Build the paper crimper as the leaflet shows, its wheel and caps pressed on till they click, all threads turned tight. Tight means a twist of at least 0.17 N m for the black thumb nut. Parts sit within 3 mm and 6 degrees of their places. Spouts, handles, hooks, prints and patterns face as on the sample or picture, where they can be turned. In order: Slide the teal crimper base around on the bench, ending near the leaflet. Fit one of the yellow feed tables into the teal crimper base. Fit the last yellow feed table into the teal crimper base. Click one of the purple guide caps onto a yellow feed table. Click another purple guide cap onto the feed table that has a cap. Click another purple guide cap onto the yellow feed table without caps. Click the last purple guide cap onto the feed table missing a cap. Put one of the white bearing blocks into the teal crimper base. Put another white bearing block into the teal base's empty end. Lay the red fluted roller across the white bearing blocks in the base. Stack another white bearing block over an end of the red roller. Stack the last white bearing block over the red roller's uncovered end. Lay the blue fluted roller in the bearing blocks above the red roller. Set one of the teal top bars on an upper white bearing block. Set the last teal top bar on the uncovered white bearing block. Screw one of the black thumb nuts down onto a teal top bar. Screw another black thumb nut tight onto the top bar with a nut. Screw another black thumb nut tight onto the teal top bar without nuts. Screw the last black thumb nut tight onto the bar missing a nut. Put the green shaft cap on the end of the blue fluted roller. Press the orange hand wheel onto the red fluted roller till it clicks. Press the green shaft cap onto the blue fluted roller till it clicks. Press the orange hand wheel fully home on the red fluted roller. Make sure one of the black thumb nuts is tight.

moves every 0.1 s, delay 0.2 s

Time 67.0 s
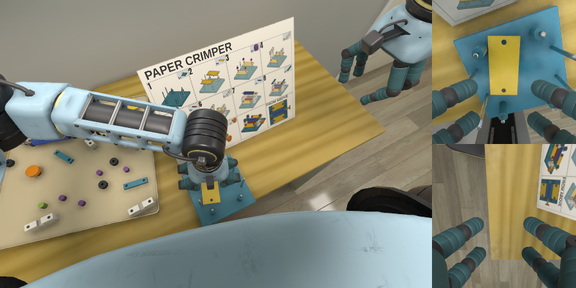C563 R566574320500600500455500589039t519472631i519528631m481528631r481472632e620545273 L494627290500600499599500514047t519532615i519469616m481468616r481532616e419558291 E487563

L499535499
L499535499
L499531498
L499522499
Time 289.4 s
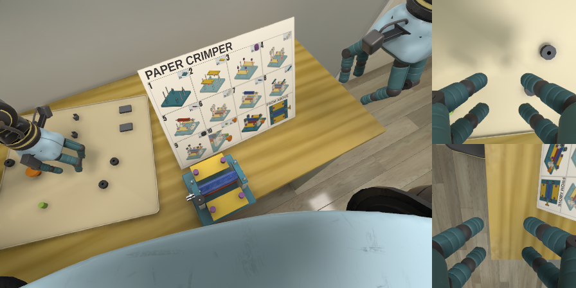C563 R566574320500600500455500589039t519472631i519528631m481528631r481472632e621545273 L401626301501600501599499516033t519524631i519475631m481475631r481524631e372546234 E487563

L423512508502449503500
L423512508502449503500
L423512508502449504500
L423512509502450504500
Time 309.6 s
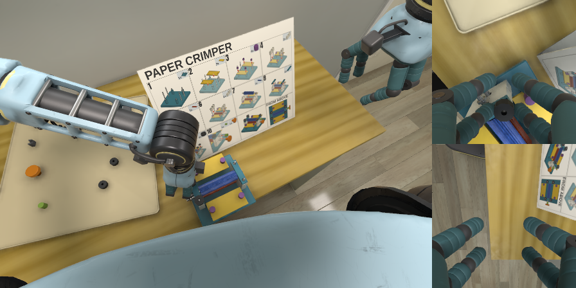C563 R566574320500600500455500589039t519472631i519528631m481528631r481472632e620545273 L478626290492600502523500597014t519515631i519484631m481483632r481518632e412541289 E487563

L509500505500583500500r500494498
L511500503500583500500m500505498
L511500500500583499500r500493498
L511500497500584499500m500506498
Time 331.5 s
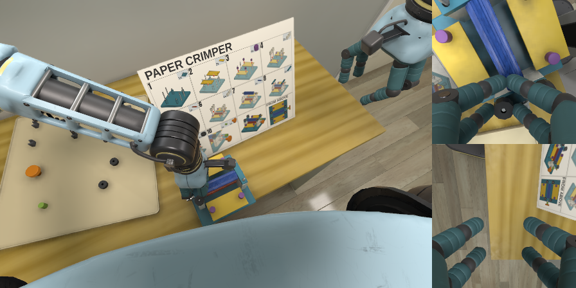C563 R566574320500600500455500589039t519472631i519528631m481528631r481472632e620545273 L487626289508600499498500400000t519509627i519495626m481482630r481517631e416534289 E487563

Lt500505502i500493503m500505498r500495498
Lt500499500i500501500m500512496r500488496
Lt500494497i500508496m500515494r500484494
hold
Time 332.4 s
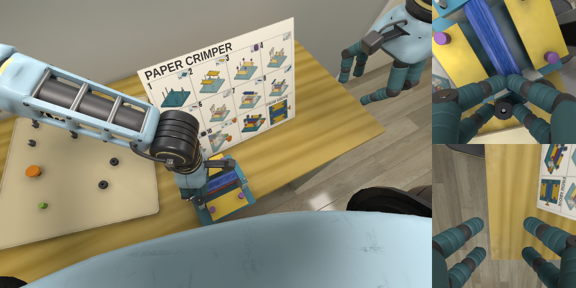C563 R566574320500600500455500589039t519472631i519528631m481528631r481472632e620545273 L487626289509600499496500400000t519509628i519495626m481483630r481517630e415535289 E487563

hold
hold
hold
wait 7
Lt500502500i500498501m500511496r500489496
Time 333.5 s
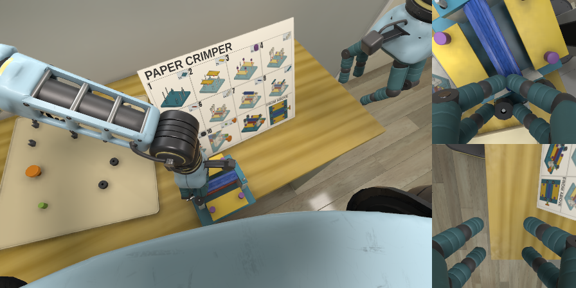C563 R566574320500600500455500589039t519472631i519528631m481528631r481472632e620545273 L487626289509600499496500400000t519509628i519495626m481483630r481517630e415535289 E487563

Lt500507502i500491503m500503499r500497499
Lt500512503i500484505m500496501r500504501
Lt500511503i500485504m500495501r500505501
Lm500495501r500505500
Lm500497500
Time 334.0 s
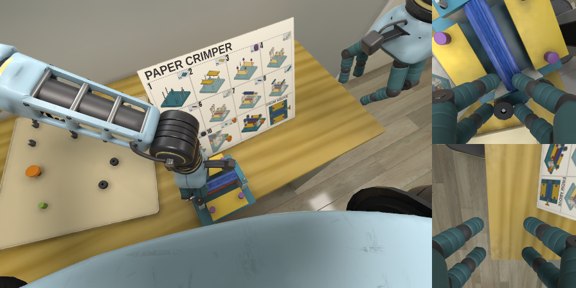C563 R566574320500600500455500589039t519472631i519528631m481528631r481472632e620545273 L487626289509600499496500400016t519518630i519485630m481480631r481519631e415535289 E487563

Lm500499500
hold
L499499499500496500500i500499500
L499498500500491500500t500496500i500504500m500503500r500497500
L499498501500487500500t500494500i500505500m500505500r500496500
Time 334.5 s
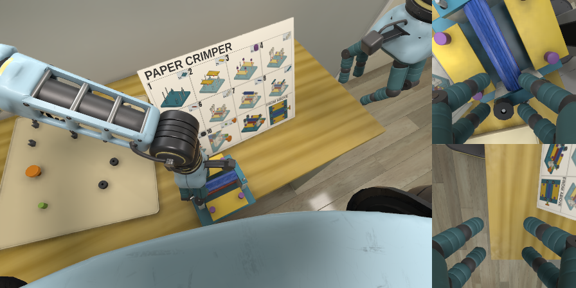C563 R566574320500600500455500589039t519472631i519528631m481528631r481472632e620545273 L487626289509600499496500400027t519522631i519478631m481477631r481523631e415535289 E487563

L499499501501485500500i500505500m500505500r500496500
L499500501501487500500i500504500m500505500r500496500
L499501500500490500500m500501500r500496500
L499501498500503500500t500497499i500504499m500504499r500497499
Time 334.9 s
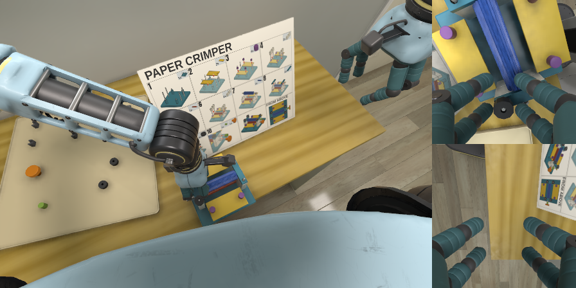C563 R566574320500600500455500589039t519472631i519528631m481528631r481472632e620545273 L487626289509600500507500400019t519517631i519482631m481481631r481520631e415534289 E487563

L499500496500516500500t500494498i500508497m500510497r500492498
L499500496500520500500t500490496i500513494m500516494r500486495
Lt500502501i500498501m500503500r500497501
Lm500503500
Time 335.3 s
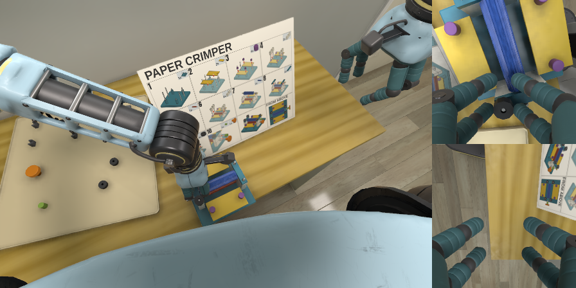C563 R566574320500600500455500589039t519472631i519528631m481528631r481472632e620545273 L487626290508600501512500401013t519515631i519485631m481481631r481518631e415535289 E487563

Lr500497500
Lm500505499r500496499
hold
Lm500506499r500495499
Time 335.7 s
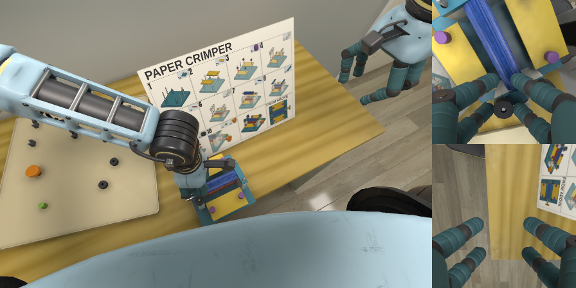C563 R566574320500600500455500589039t519472631i519528631m481528631r481472632e620545273 L487626289508600499497500400012t519515631i519486631m481481632r481518632e415535289 E487563

hold
Lm500507499r500494499
Lm500507498r500494498
Lm500508498
Lr500493498
Lm500508497r500493498
Lm500509497
Lr500492497
Lm500509497
Lr500491497
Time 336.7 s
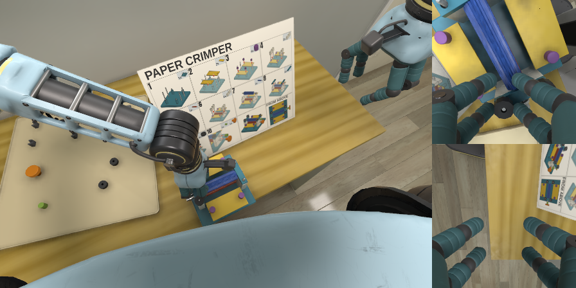C563 R566574320500600500455500589039t519472631i519528631m481528631r481472632e620545273 L487626289508600499496500400014t519515631i519485631m481482632r481518632e415535289 E487563

Lm500510496r500491497
hold
Lm500511496r500490497
Lr500490496
hold
Lm500512496r500489496
hold
L500500499500499500500t500507500i500492500m500505497r500497497e501496500
L500500499500497500500m500504497r500498497
L500499499500494500500i500494500m500503497r500498497
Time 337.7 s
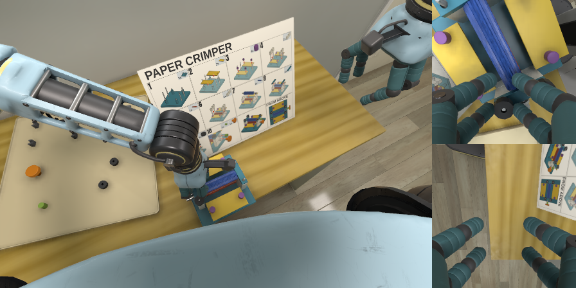C563 R566574320500600500455500589039t519472631i519528631m481528631r481472632e620545273 L487626289508600499496500400014t519516631i519485631m481482631r481517631e415535289 E487563

L499498499500492500500m500502497r500499498
L499498500500490500500t500497499i500503499m500503499r500498500
L499499500501488500500t500493498i500509497m500508498r500494499
L499500501501488500500t500490497i500515495m500513497r500488497
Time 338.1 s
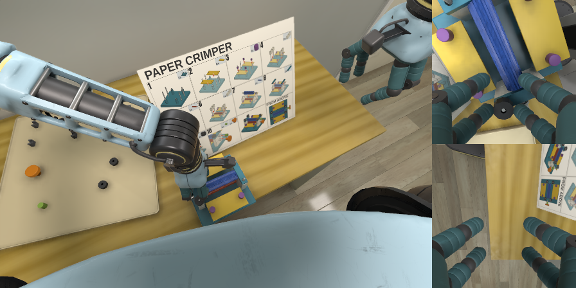C563 R566574320500600500455500589039t519472631i519528631m481528631r481472632e620545273 L487626289508600500502499400028t519522631i519478631m481481630r481519629e416534289 E487563

L499500500500490500500t500490497i500516495m500516495r500485495
L499500499500499500500i500511496
L499500497500513500500t500497499i500505498
L500500496500519500500
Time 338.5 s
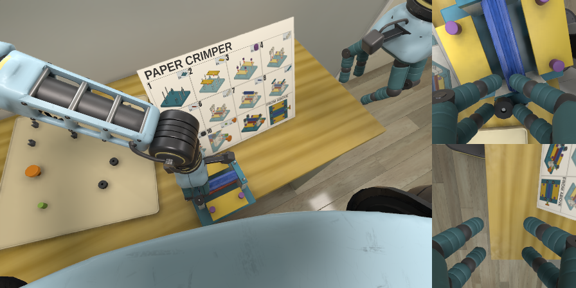C563 R566574320500600500455500589039t519472631i519528631m481528631r481472632e620545273 L487626290508600501514500401002t519511628i519492627m481482630r481517630e416533289 E487563

L500500496500516500500
hold
hold
hold
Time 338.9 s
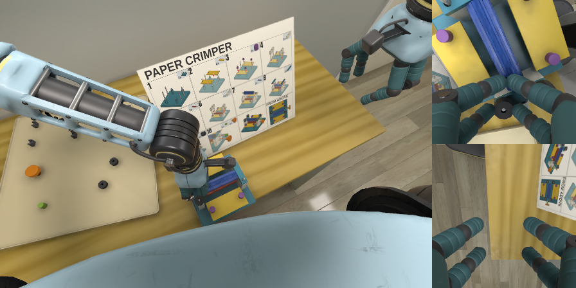C563 R566574320500600500455500589039t519472631i519528631m481528631r481472632e620545273 L487626289508600500498500400000t519510628i519495626m481483630r481517630e416534289 E487563

hold
hold
hold
hold
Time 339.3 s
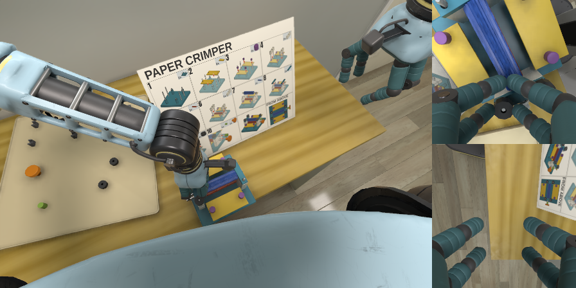C563 R566574320500600500455500589039t519472631i519528631m481528631r481472632e620545273 L487626289508600499497500400000t519510628i519495626m481483630r481517630e416534289 E487563

hold
hold
hold
hold
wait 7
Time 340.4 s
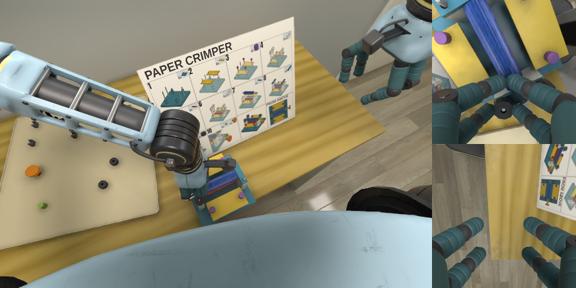C563 R566574320500600500455500589039t519472631i519528631m481528631r481472632e620545273 L487626289508600499497500400000t519510628i519495626m481483630r481517630e416534289 E487563

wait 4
Li500500501m500514495r500488496
Lt500504501i500495502m500509497r500493498
Lt500509503i500487505m500500499r500501501
Lt500512503i500484505m500495501r500505501
Li500487503m500495501r500506501
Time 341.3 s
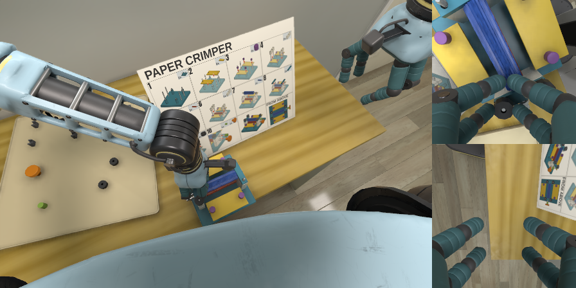C563 R566574320500600500455500589039t519472631i519528631m481528631r481472632e620545273 L487626289508600499497500400003t519512628i519493627m481482630r481517630e416534289 E487563

Lm500496501
L499500499r500502500
Lm500499500
L499500500500494500500
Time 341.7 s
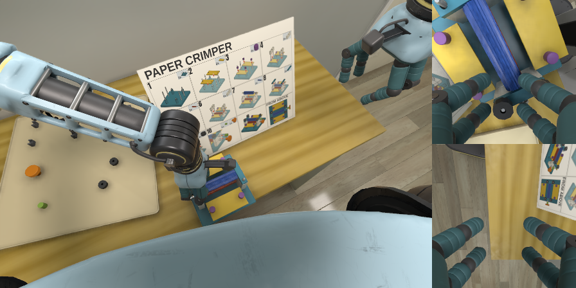C563 R566574320500600500455500589039t519472631i519528631m481528631r481472632e620545273 L487626289508600499497500400028t519522631i519478631m481477631r481523631e416534289 E487563

L499499503500473500500
L498499506500451500500t500496500i500504500m500505500r500496500
L496499508501435500500
L495500508501434500500t500496500i500504500m500505500r500496500e499498500
L495500505501450500500t500496500i500504500m500504500r500496500
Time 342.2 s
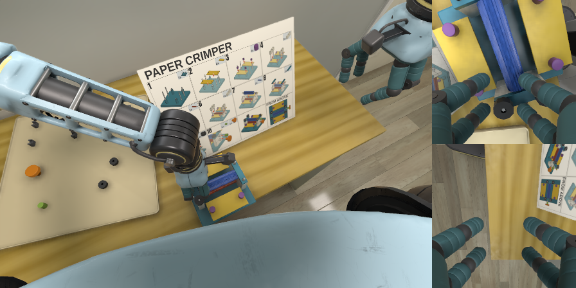C563 R566574320500600500455500589039t519472631i519528631m481528631r481472632e620545273 L487626290508600501518499402027t519522631i519478631m481478631r481522631e416534289 E487563

L497500502501476500500t500498500i500503499m500504499r500496499
L501500497500513500500t500495498i500508497m500509496r500491497
L503500494500538500500t500493497i500513495m500515494r500486495
L502500494500538500500t500492497i500513495m500516494r500485494
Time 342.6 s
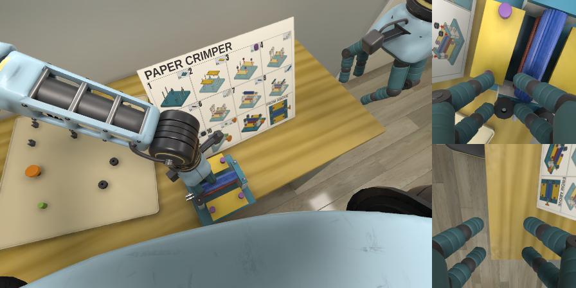C563 R566574320500600500455500589039t519472631i519528631m481528631r481472632e620545273 L486626292506600506568500427017t519517631i519483631m481482631r481518631e416534289 E487563

Lt500495498
L500500497i500504498m500515494
Li500501499
Lt500503501i500496502m500509497r500492497
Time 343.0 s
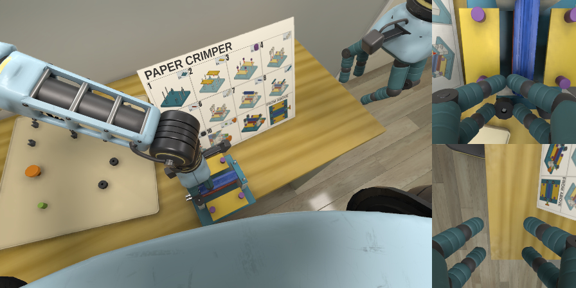C563 R566574320500600500455500589039t519472631i519528631m481528631r481472632e620545273 L487626291507600503541500409000t519509628i519495626m481484630r481517630e416534289 E487563

Lt500507502i500490504m500503499r500498499
hold
Lt500506502i500491503m500501500r500499500
Lt500506501i500491502m500497500r500503500
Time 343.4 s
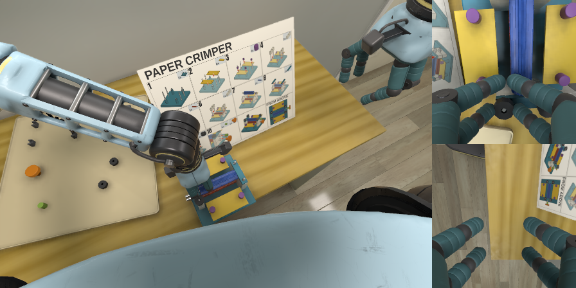C563 R566574320500600500455500589039t519472631i519528631m481528631r481472632e620545273 L487626291507600503538500408003t519512629i519492627m481483631r481517630e416534289 E487563

Lt500507501i500491501m500495500r500505500
Lr500505501
Lr500503501
L499499499500498500500
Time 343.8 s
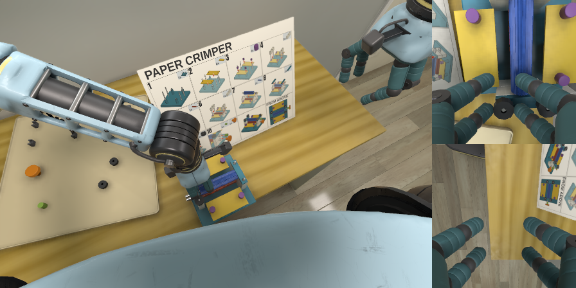C563 R566574320500600500455500589039t519472631i519528631m481528631r481472632e620545273 L487626291507600503538500408022t519520630i519481631m481480631r481520630e416534289 E487563

L499498500500494500500
L499498501500488500500t500496500i500504500m500504500r500494499
L498499501500484500500r500494499
L498500501500483500500t500496500m500504500
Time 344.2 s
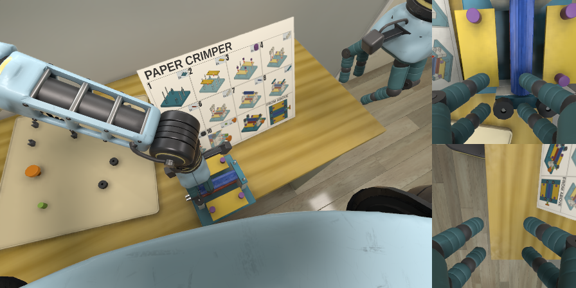C563 R566574320500600500455500589039t519472631i519528631m481528631r481472632e620545273 L487626291507600503540500408029t519523631i519478631m481477631r481523631e416534289 E487563

L498501501500486500500t500496500i500504500m500504500r500496500
L499501500500495500500t499500500i500501500m500501500r500499500
L500500497500514500500t500497499i500505498m500506498r500494498
L501500495500528499500t500494498i500510497m500512496r500488496e502498500
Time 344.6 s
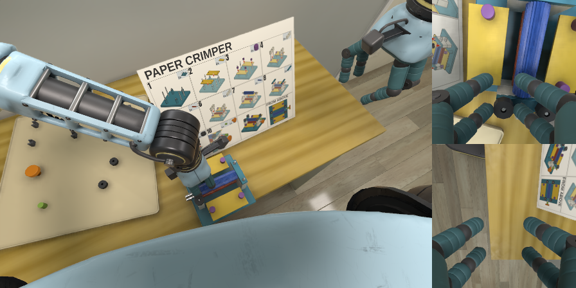C563 R566574320500600500455500589039t519472631i519528631m481528631r481472632e620545273 L486626291507600504554500416020t519518631i519482631m481481631r481518631e416534289 E487563

L501500495500527499500t500491497i500514495m500516494r500484494
Li500511496
Lt500497498i500506497
L500500498501503500500i500502499
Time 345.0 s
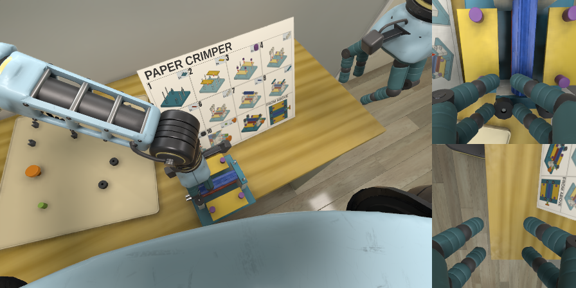C563 R566574320500600500455500589039t519472631i519528631m481528631r481472632e620545273 L487626291508600503538500408005t519512629i519490628m481483630r481517631e416534289 E487563

hold
hold
L499500499500500500500
hold
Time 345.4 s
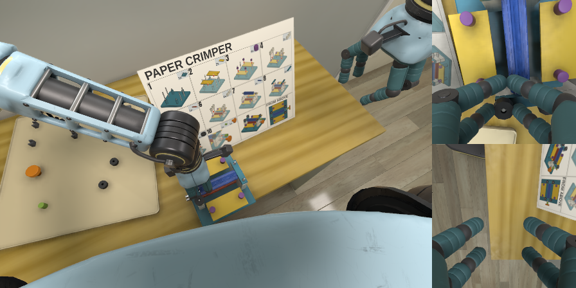C563 R566575320500600500455500589039t519472631i519528631m481528631r481472632e620545273 L487626290508600503532500405000t519510627i519495626m481483630r481517630e416534289 E487563

hold
Lt500500501i500499500m500514495r500486495
Lt500504502i500495502m500508497r500492497
Lt500509503i500487504m500500499r500501499
Lt500512503i500484505m500495501r500506501
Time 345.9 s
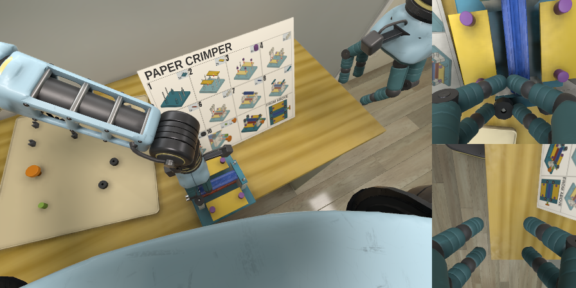C563 R566575320500600500455500589039t519472631i519528631m481528631r481472632e620545273 L487626290508600503532500405000t519510627i519495626m481483630r481516630e416534289 E487563

Lm500494501r500506501
Li500492502r500505501
Lm500498500r500502500
hold
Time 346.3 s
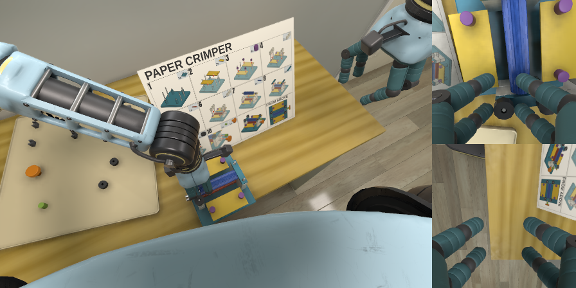C563 R566574320500600500455500589039t519472631i519528631m481528631r481472632e620545273 L487626290508600502532500405023t519521631i519481631m481479631r481521631e416534289 E487563

L500497499
L500490499
L494485497500499501500
L479488491498494505500
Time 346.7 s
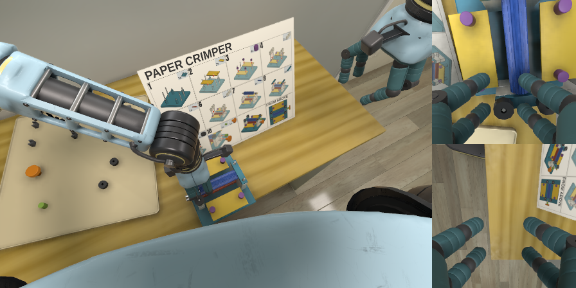C563 R566574320500600500455500589039t519472631i519528631m481528631r481472632e620545273 L487626290508600502532500405028t519522631i519478631m481478631r481523631e416534289 E487563

L469493487496490509500
L473497487495487513500
L484500492495489513500
L494505496496492510500
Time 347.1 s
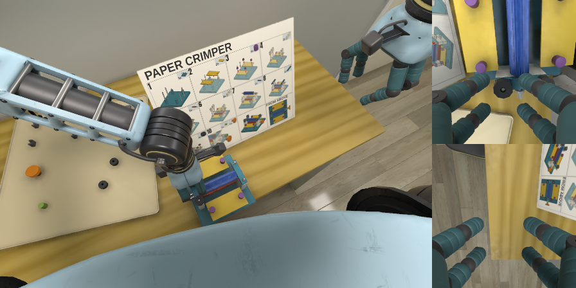C563 R566574320500600500455500589039t519472631i519528631m481528631r481472632e620545273 L481623288503600501537500407028t519522631i519478631m481478631r481523631e413531287 E487563

L498510498
L499511499
L498509498
hold
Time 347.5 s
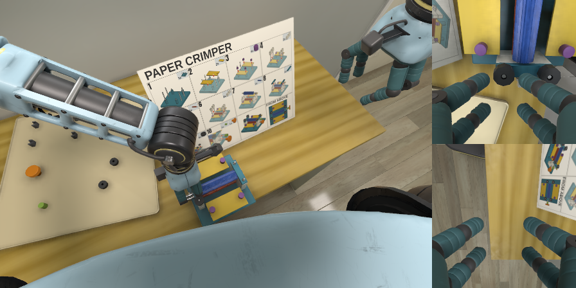C563 R566575320500600500455500589039t519472631i519528631m481528631r481472632e620545273 L478624287492600496545500411028t519522631i519478631m481478631r481523631e416531289 E487563

hold
L500500499
hold
hold
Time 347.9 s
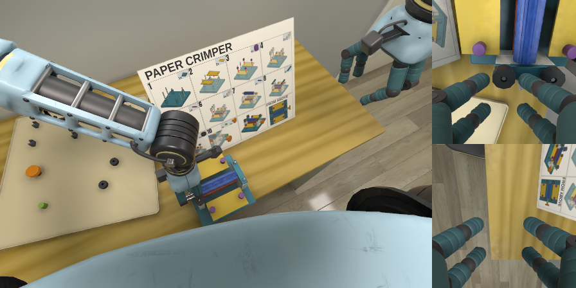C563 R566574320500600500455500589039t519472631i519528631m481528631r481472632e620545273 L478626287492600496546500411028t519522631i519478631m481478631r481523631e417532289 E487563

hold
L500500499500498500500t500492500i500509500m500508500r500492500
L501501499500496500500t500488500i500512500m500512500r500488500
L501501499500495500500t500496499i500505499m500505499r500495499
L501500499500495500500t500487494i500522490m500519491r500481491
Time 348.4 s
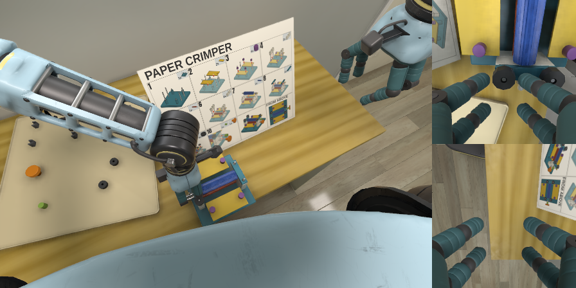C563 R566574320500600500455500589039t519472631i519528631m481528631r481472632e620545273 L478626287492600496546500411026t519521631i519479631m481479631r481521631e417532289 E487563

L500501499500498500500t500475485i500539474m500533477r500467477
L499500500500504499500t500468480i500546463m500539468r500461468
L498500503500524499500i500545464m500531474r500469474
L498499506500546499500t500468480i500546463m500532473r500468473e502495499
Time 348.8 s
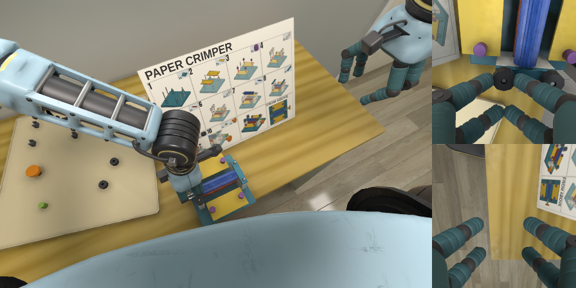C563 R566574320500600500455500589039t519472631i519528631m481528631r481472632e620545273 L479626287492600495550500413016t518516630i519483631m481495626r481505626e417533290 E487563

L498499509500563500500
L500499510500571500500t500468481
L502499510500574500500
L504499510500576500500
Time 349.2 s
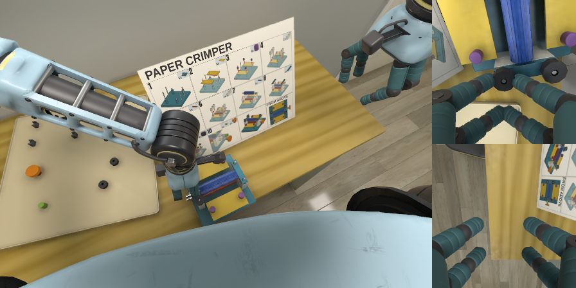C563 R566574320500600500455500589039t519472631i519528631m481528631r481472632e620545273 L478626288492600498516500401015t518515630i519484631m481495626r481505626e418532289 E487563

L506499509500576499500e502494499
L508499507500573500500e502495500
L506499505500554500500e502496500
L504499502500532500500
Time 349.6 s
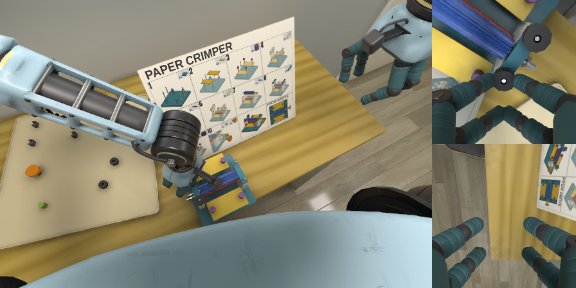C563 R566574320500600500455500589039t519472631i519528631m481528631r481472632e620545273 L479626292493600504441499419015t519515630i519484630m481495626r481505626e419531289 E487563

hold
hold
hold
hold
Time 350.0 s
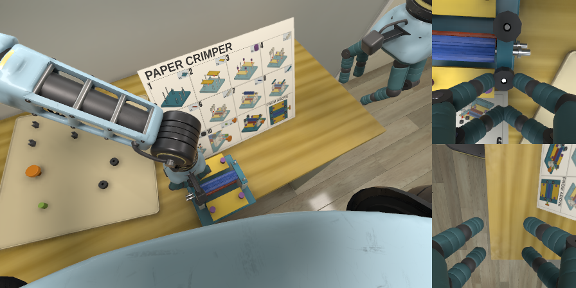C563 R566574320500600500455500589039t519472631i519528631m481528631r481472632e620545273 L481626293496600507411499454015t519515630i519484630m481495626r481505626e419530289 E487563

L502499500500512500500
L504499500500522500500
L504499500500522500500
hold
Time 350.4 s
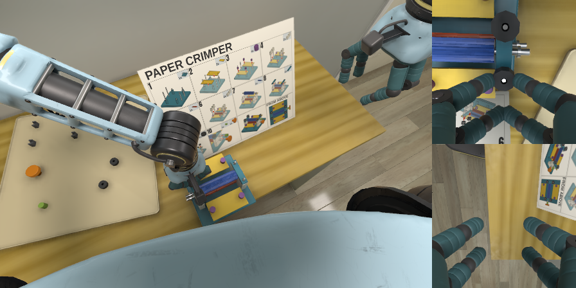C563 R566574320500600500455500589039t519472631i519528631m481528631r481472632e620545273 L481626293496600507411500455015t519515630i519484630m481495626r481505626e419530289 E487563

hold
hold
hold
hold
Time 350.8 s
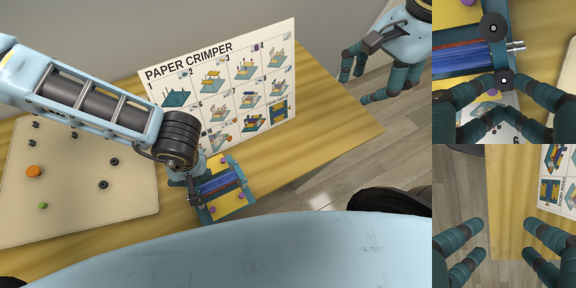C563 R566574320500600500455500589039t519472631i519528631m481528631r481472632e620545273 L482626294497600508404499473015t519515630i519484630m481495626r481505626e419530289 E487563

Lt499475487i500538475m500526482r500474482
Lt500491497i500515494m500510495r500490495
Lt500501500i500499500m500499500r500501500
L500499499t500503500i500497500m500497500r500503500
Lt500503500i500495500m500496500r500504500
hold
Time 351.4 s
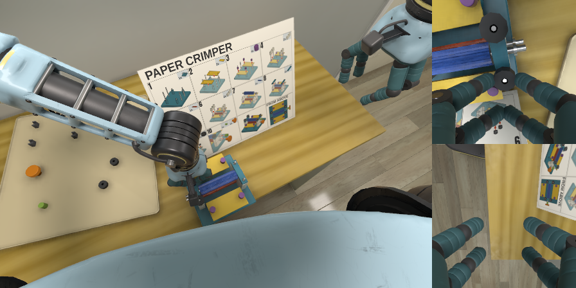C563 R566574320500600500455500589039t519472631i519528631m481528631r481472632e620545273 L482626294497600508403500474019t520518630i519483631m481494627r481507626e419530289 E487563

hold
Li500499500
L498500498500497500500
L496499497500480500500t499500500i500499500m500494502r500506502
L492498495500459500500t499501500m500491503r500509503
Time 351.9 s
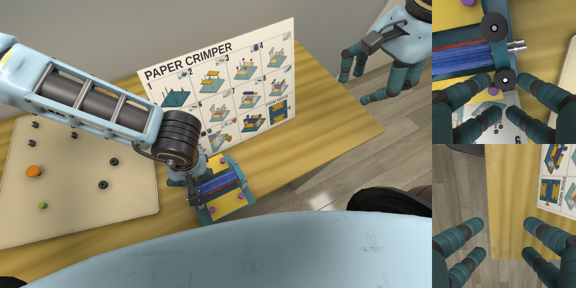C563 R566574320500600500455500589039t519472631i519528631m481528631r481472632e620545273 L482626294497600508403499475025t519520630i519479631m481490626r481510626e419530289 E487563

L491498494501442500500t499502501m500490504r500510504
L491499492501434500500m500492503r500508503e498502500
L492500491501431500500e499502500
L494500490500430500500m500497501r500503501e498502500
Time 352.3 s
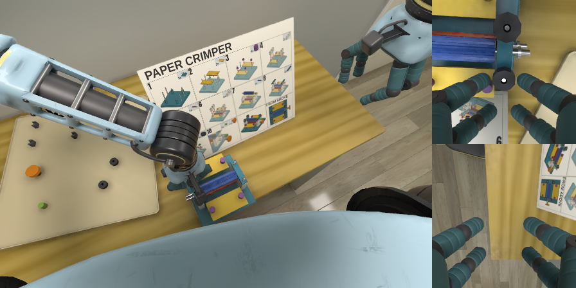C563 R566574320500600500455500589039t519472631i519528631m481528631r481472632e620545273 L480626293496600507412499452026t519521630i519478631m481485628r481515628e418530289 E487563

L496500489500430500500e498503500
L497500489500433500500e498504500
L498501491500450500500m500499500
Lr500501500
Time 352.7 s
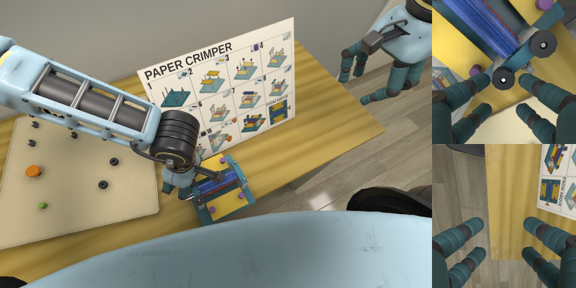C563 R566574320500600500455500589039t519472631i519528631m481528631r481472632e620545273 L478626290492600503466500406028t518522631i519478631m481479631r481521631e417531289 E487563

L499500497500487500500
hold
hold
hold
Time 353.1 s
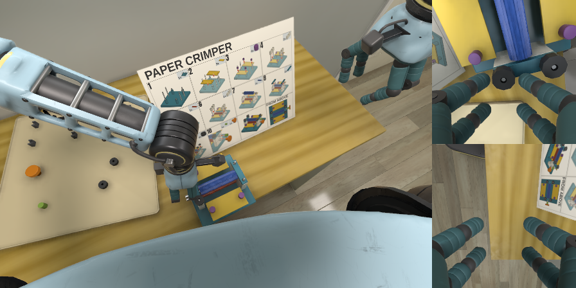C563 R566574320500600500455500589039t519472631i519528631m481528631r481472632e620545273 L478626288492600498518500402028t518522631i519478631m481478631r481522631e417532289 E487563

L501500499501497500500t500493500i500505500m500506500r500494500
L501500498501495500500t500488500i500511500m500512500r500488500
L501499498500493500500t500496500i500504500m500504500r500496500
L500499498500494500500t500492496i500513495m500512495r500488495
